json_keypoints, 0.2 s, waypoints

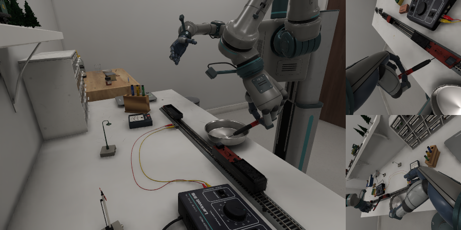R 455 4 282, -31 93 -20, 85 17 -50, 93, tips 15 -10 122, 21 103 119, 4 105 123, -13 105 119, -28 101 98. L 286 456 129, -28 -39 -88, 30 -90 31, 0, tips 20 -36 104, 22 -56 103, 7 -32 69, -8 -28 65, -17 -31 57. Camera 523 945 364, 0 -92 -38, -100 3 -5
{"right": {"points": [491.9, -107.9, 306.2, 406.8, -6.3, 310.7, 502.4, 13.5, 253.7], "thumb": [14.8, -9.7, 122.0], "index": [21.3, 103.4, 119.1], "middle": [3.9, 105.1, 122.9], "ring": [-12.6, 105.4, 119.5], "little": [-28.4, 101.5, 98.4]}, "left": {"points": [319.5, 503.4, 234.0, 289.5, 447.4, 131.7, 283.4, 465.4, 125.6], "thumb": [19.6, -35.9, 104.2], "index": [21.8, -55.6, 103.5], "middle": [6.6, -32.4, 69.5], "ring": [-7.7, -28.2, 64.5], "little": [-16.8, -31.1, 56.8]}}

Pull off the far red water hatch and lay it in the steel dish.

{"right": {"points": [492.3, -108.1, 305.6, 407.2, -6.5, 310.1, 502.8, 13.2, 253.1]}, "left": {"points": [317.8, 507.7, 213.7, 285.9, 451.8, 111.9, 280.2, 470.3, 105.6], "thumb": [18.8, -39.5, 100.9], "index": [21.3, -48.5, 99.0], "middle": [6.6, -32.4, 69.4], "ring": [-7.9, -28.3, 63.0], "little": [-16.2, -31.1, 57.6]}}
